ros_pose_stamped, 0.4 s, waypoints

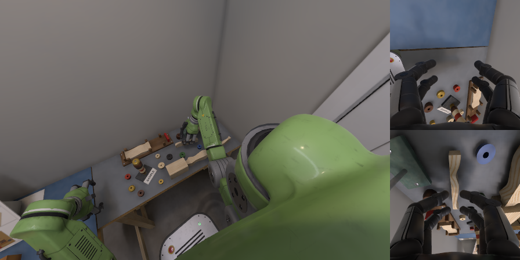R 488 -261 53, 11 38 -92, -96 29 0, 19, tips 18 -18 145, 18 17 145, -18 17 145, -18 -17 145. L 444 217 96, 49 3 -87, 87 -9 48, 73, tips 18 45 147, 18 -44 147, -18 -44 147, -18 44 147. Base. Camera 94 -46 674, 52 -38 -77, -59 -81 0
right_pose: {position: {x: 0.4880, y: -0.2607, z: 0.0531}, orientation: {x: -0.584, y: 0.787, z: 0.120, w: 0.159}}
right_gripper: {position: 0.0190}
right_thumb: {thumb_x: 0.0184, thumb_y: -0.0182, thumb_z: 0.1455}
right_index: {index_x: 0.0184, index_y: 0.0168, index_z: 0.1451}
right_middle: {middle_x: -0.0184, middle_y: 0.0168, middle_z: 0.1452}
right_ring: {ring_x: -0.0184, ring_y: -0.0169, ring_z: 0.1452}
left_pose: {position: {x: 0.4444, y: 0.2169, z: 0.0960}, orientation: {x: 0.711, y: 0.657, z: 0.193, w: 0.161}}
left_gripper: {position: 0.0730}
left_thumb: {thumb_x: 0.0184, thumb_y: 0.0446, thumb_z: 0.1468}
left_index: {index_x: 0.0184, index_y: -0.0444, index_z: 0.1467}
left_middle: {middle_x: -0.0184, middle_y: -0.0444, middle_z: 0.1467}
left_ring: {ring_x: -0.0184, ring_y: 0.0444, ring_z: 0.1467}
base: {forward: 0.0000, left: 0.0000, turn_left: 0.000}

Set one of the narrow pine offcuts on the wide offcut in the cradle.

right_pose: {position: {x: 0.4883, y: -0.2604, z: 0.0307}, orientation: {x: -0.583, y: 0.788, z: 0.119, w: 0.160}}
right_gripper: {position: 0.0226}
right_thumb: {thumb_x: 0.0184, thumb_y: -0.0192, thumb_z: 0.1465}
right_index: {index_x: 0.0184, index_y: 0.0195, index_z: 0.1462}
right_middle: {middle_x: -0.0184, middle_y: 0.0196, middle_z: 0.1462}
right_ring: {ring_x: -0.0184, ring_y: -0.0196, ring_z: 0.1462}
left_pose: {position: {x: 0.4445, y: 0.2168, z: 0.0960}, orientation: {x: 0.711, y: 0.657, z: 0.193, w: 0.161}}
left_gripper: {position: 0.0731}
left_thumb: {thumb_x: 0.0184, thumb_y: 0.0444, thumb_z: 0.1461}
left_index: {index_x: 0.0184, index_y: -0.0449, index_z: 0.1470}
left_middle: {middle_x: -0.0184, middle_y: -0.0448, middle_z: 0.1470}
left_ring: {ring_x: -0.0184, ring_y: 0.0449, ring_z: 0.1470}
